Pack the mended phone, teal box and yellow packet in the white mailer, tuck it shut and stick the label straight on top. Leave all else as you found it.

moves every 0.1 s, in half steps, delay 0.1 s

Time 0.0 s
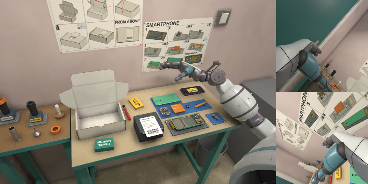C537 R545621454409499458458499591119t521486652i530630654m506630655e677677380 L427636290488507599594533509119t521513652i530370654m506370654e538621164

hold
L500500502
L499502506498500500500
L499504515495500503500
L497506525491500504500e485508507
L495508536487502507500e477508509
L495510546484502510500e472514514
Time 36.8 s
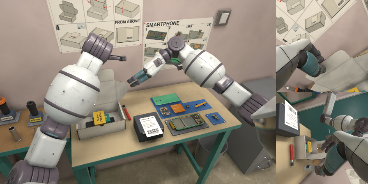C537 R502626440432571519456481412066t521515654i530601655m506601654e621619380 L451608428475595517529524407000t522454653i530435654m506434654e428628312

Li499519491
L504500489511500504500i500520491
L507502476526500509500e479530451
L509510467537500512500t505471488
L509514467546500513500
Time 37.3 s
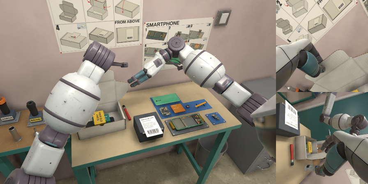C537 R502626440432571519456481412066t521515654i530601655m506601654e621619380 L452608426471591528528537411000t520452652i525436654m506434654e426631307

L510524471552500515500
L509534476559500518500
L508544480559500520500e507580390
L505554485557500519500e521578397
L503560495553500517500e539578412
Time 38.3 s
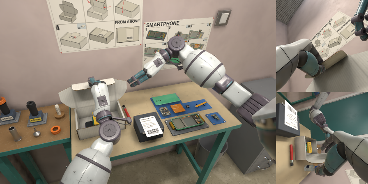C537 R502626439432571519456481412066t521515654i530601655m506601654e621619380 L454620419453521586507598480000t520452652i525435654m506434653e436666265

L500534510522500508500
hold
Lt505470487m500508497
hold
hold
L501510504
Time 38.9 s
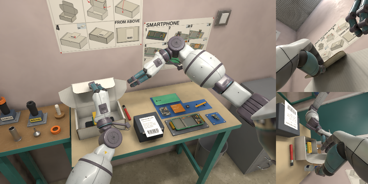C537 R502626439432571519456481412066t521515654i530601655m506601654e621619380 L453624420453506588502600494000t520453652i525435654m506435653e439669264

hold
R501502504
hold
hold
R454516487 L502494500487500495500t504473489m501507497
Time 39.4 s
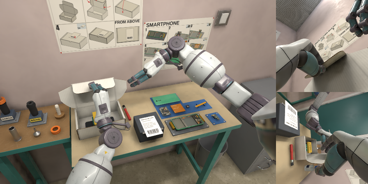C537 R502626440432571519456481412066t521515654i530601655m506601654e621619380 L454624420452506588502600494000t520453652i525435654m505435653e439669264

R415528475 L503480493471498490500t502487496i502509497m500503499
R430524478 L502472491463498488500t500500499i500499500m500499500e490492502
R474506493 L500468490460500486500t500500499e468474515
L504466489458500486500t500500499i499499500m500499500e456460526
L508470488461500488500t499500500i499499500m500499500e456456532
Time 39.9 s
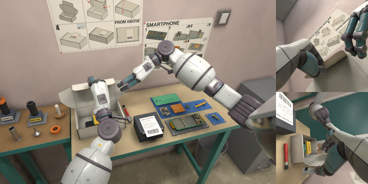C537 R490630436432571519456481412066t521515654i530601655m506601654e613621379 L454618418454534582511594468001t520455652i525433655m506434654e437667265

L513476483476502493500t500501500i499498500m500498500
L515482474489502496500t500505501i500493500m500493500
L514476462491502498500t501509500i502489499m500490500
L510468453487504497500t501511501i502488500m500488501
L496466452474512493500t501512500i503488500m500488500e435444493
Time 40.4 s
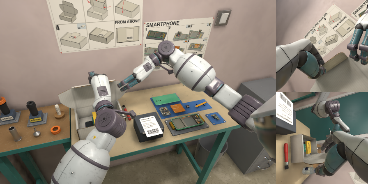C537 R490630436432571519456481412066t521515654i530601655m506601654e613621379 L458612410457550575515586451015t520461653i526425654m505425654e430660268

L481468457461518490500t501512500i503489500m500488500e412414498
L471468461455522489500t501512500i503489500m500488500e405396496
L465474460453526492500t500512500i502488500m500488500
L461476461453530492500t500511500i501488500m500489500
L450484466462538496500t500510500i500490500m500490500
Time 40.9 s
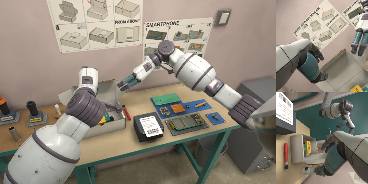C537 R490630436432571519456481412066t521515654i530601655m506601654e614621379 L452606398474577558507562422051t521479653i530407654m505407654e409639265

L438492470473548500500t500505500
L432504478486552501500
L432506486498550500500
L437512493504548501500
L442514498507544503500
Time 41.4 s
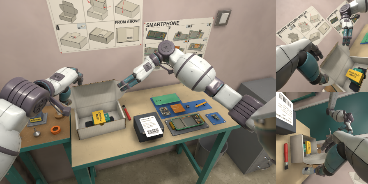C537 R490630436432571519456481412066t521515654i530601655m506601654e614622379 L438606391495586551470548418066t521485653i529399654m505399654e392612245

L446516503509538504500
L448518505511536504500e501506487
L448518505511536504500e517552511
L449524509511540506500e528582535
L448528513514546509500
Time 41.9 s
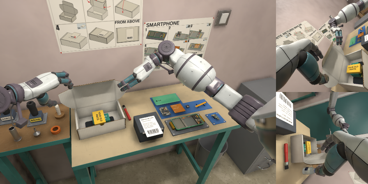C537 R490630436432571519456481412066t521515654i530601655m506601654e614622379 L427609391509581558443552436066t521485653i529399654m505399654e391609237

L448532517515552511500
L450534525518558517500
L457540536521564520500
L471544547520566526500
L483546557521564530500
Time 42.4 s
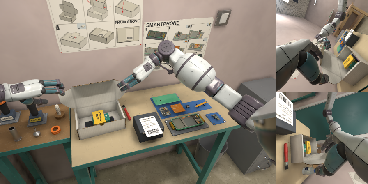C537 R490630436432571519456481412066t521515654i530601655m506601654e614622379 L414618397533572562413549490066t521485653i529399654m505399654e399625260

L495546564521564532500
L503542561519558533500e533438636
L505532550516546529500e524436605
L499522535510532520500e521450571
L499514516502516512500e512476538
